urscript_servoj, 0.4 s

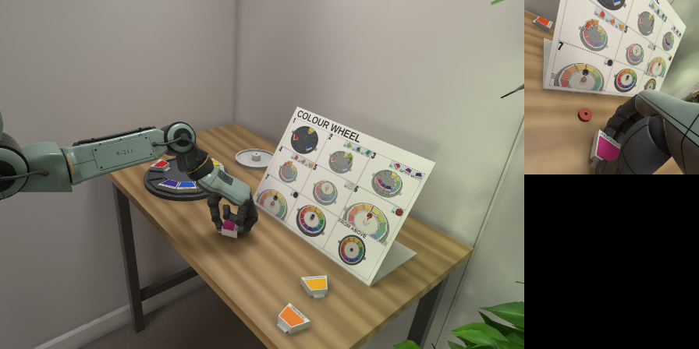R joints 0 -3 95 -27 -65 47, 541 -67 34, 0 0 -100, 75 -66 1, 35, tips 19 26 149, 31 80 150, 8 80 150, -14 49 73. Torso joints 843. Base. Camera 82 -741 615, 56 68 -47, 79 -61 5
servoj([-0.0026, -0.0594, 1.6613, -0.4628, -1.1285, 0.8265])
rq_move(178)
set_thumb([0.019, 0.026, 0.149])
set_index([0.031, 0.080, 0.150])
set_middle([0.008, 0.080, 0.150])
set_ring([-0.014, 0.049, 0.073])
set_torso([0.843])
set_base([0.000, 0.000, 0.0000])

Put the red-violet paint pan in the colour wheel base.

servoj([-0.0028, -0.0611, 1.7331, -0.4493, -1.1933, 0.7917])
rq_move(210)
set_thumb([0.021, 0.043, 0.145])
set_index([0.030, 0.072, 0.148])
set_middle([0.008, 0.073, 0.147])
set_ring([-0.014, 0.050, 0.069])
set_base([0.000, 0.000, -0.0001])
